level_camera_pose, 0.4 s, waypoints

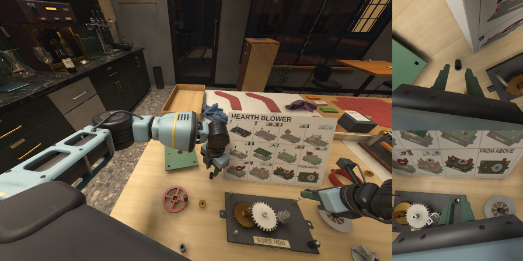R 377 446 192, -7 88 47, 99 -1 17, 17. L 70 498 318, 0 100 0, 63 0 -78, 36. Base. Camera 561, 0 65 76, 100 0 0
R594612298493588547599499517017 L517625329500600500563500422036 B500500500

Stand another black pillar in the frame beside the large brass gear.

R594617298492588547599500517000 L517631329
